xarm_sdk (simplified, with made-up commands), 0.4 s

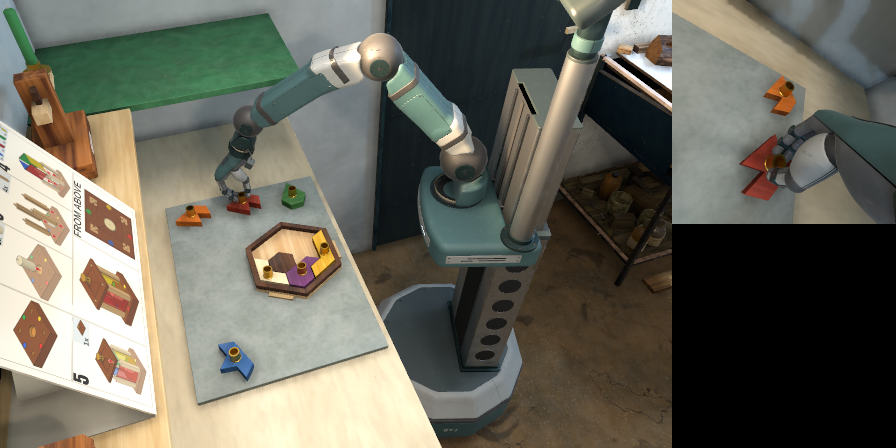R 632 -40 56, -29 3 -96, 95 -9 -29, 17, tips 15 30 124, 24 61 126, 7 62 126. Base. Camera 377 1042 1058, 0 -69 -72, -100 1 -1
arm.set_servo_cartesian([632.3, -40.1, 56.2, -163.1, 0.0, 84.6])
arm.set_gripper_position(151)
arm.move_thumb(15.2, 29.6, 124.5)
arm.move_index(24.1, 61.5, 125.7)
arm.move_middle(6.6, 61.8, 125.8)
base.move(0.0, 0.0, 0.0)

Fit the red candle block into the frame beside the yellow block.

arm.set_servo_cartesian([629.5, -36.4, 73.1, -159.8, 3.3, 95.7])
arm.set_gripper_position(15)
arm.move_thumb(16.1, 40.2, 122.0)
arm.move_index(23.1, 55.5, 123.8)
arm.move_middle(5.7, 57.3, 123.9)
base.move(0.1, 0.0, 0.0)
